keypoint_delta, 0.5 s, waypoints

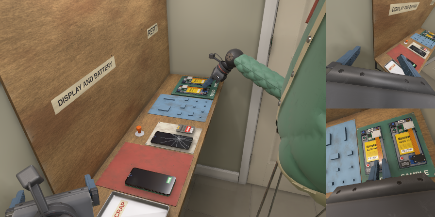R 182 631 1169, -61 76 22, 34 0 94, 10. L -232 383 320, -41 38 83, 91 13 39, 110. Base. Camera 665, -3 55 84, 100 6 0

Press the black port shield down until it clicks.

R548432473458488422518488590 L502500498500500500500500500 B500501500
